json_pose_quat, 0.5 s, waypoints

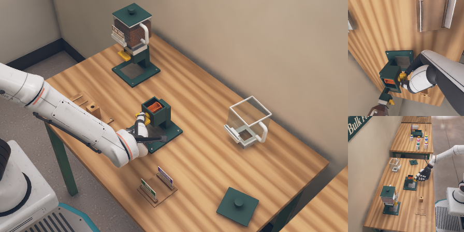R 535 -102 114, 69 72 -11, -5 -10 -99, 0, tips 22 52 176, 23 83 178, 9 64 89, -14 61 79, -31 60 72. Base. Camera 14 -847 1169, 44 49 -75, 76 -65 1
{"arm": {"position": [0.535, -0.102, 0.114], "rotation": [0.614, -0.696, 0.267, -0.260], "gripper": 0.000, "thumb": [0.022, 0.052, 0.176], "index": [0.023, 0.083, 0.178], "middle": [0.009, 0.064, 0.089], "ring": [-0.014, 0.061, 0.079], "little": [-0.031, 0.060, 0.072]}, "base": [0.000, 0.000, 0.000]}

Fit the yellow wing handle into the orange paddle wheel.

{"arm": {"position": [0.536, -0.102, 0.114], "gripper": 0.005, "thumb": [0.022, 0.048, 0.176], "index": [0.022, 0.086, 0.178], "ring": [-0.015, 0.060, 0.080]}}
